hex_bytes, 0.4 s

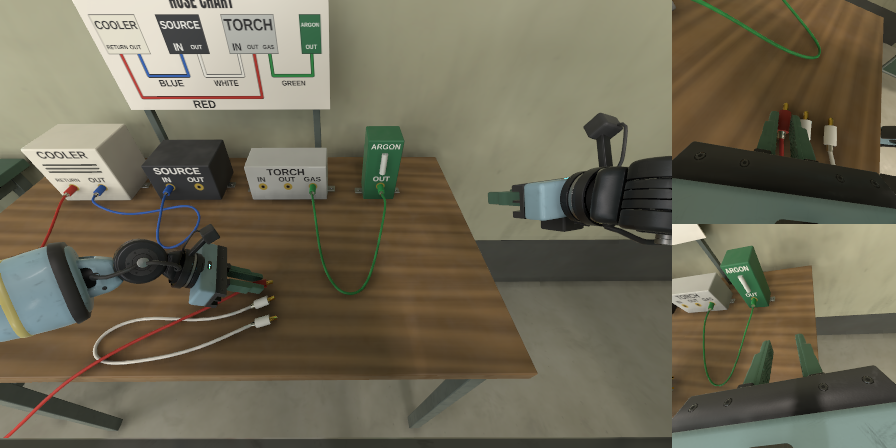R 290 302 357, -16 63 76, 98 0 21, 32. L -167 497 308, 73 65 20, 26 0 -97, 16. Base. Head 0 46. Camera 1381, 0 72 69, 100 0 0

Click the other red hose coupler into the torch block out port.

800800800800800800B47AB570966A9AA817675FEE800800800800800
